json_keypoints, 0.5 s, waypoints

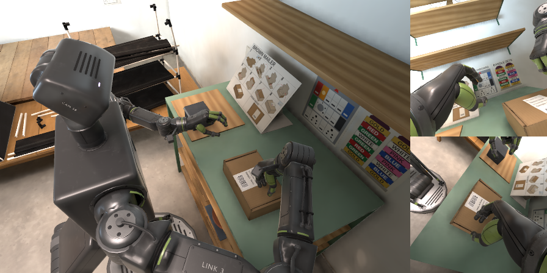R 459 -169 946, -3 -29 -96, 7 96 -29, 31, tips 15 24 124, 24 69 126, 6 70 126, -10 40 66, -22 39 59. L 432 116 971, 75 -47 -47, -54 -3 -84, 40, tips 15 -19 124, 24 -74 125, 6 -74 125, -10 -40 66, -21 -39 59. Base. Camera 131 -437 1611, 26 62 -74, 92 -40 -1
{"right": {"points": [462.1, -134.9, 1061.0, 457.1, -193.6, 953.5, 460.4, -145.3, 938.8], "thumb": [15.1, 23.9, 123.9], "index": [23.9, 69.4, 125.8], "middle": [6.0, 69.7, 125.6], "ring": [-9.7, 39.9, 66.1], "little": [-21.5, 39.2, 59.4]}, "left": {"points": [341.6, 172.9, 1026.8, 415.2, 115.4, 945.7, 447.8, 117.2, 996.2], "thumb": [15.4, -19.3, 123.9], "index": [23.7, -74.5, 125.4], "middle": [5.9, -74.4, 125.2], "ring": [-9.7, -40.3, 65.6], "little": [-21.4, -38.9, 59.4]}, "base": [0.0, 0.0, 0.000]}

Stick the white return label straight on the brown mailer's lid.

{"right": {"points": [510.1, -48.8, 1021.3, 505.9, -107.4, 913.6, 509.4, -58.9, 899.0], "thumb": [15.3, 24.0, 123.9], "index": [23.8, 69.7, 125.7], "middle": [6.0, 69.6, 125.6], "ring": [-10.0, 40.0, 66.6], "little": [-21.4, 39.2, 59.4]}, "left": {"points": [341.2, 173.5, 1026.8, 415.0, 115.8, 946.1, 447.2, 117.7, 996.2], "thumb": [15.5, -19.4, 123.9], "middle": [5.9, -74.5, 125.1], "ring": [-9.7, -40.4, 65.4], "little": [-21.2, -38.9, 59.5]}, "base": [0.0, 0.1, 0.000]}
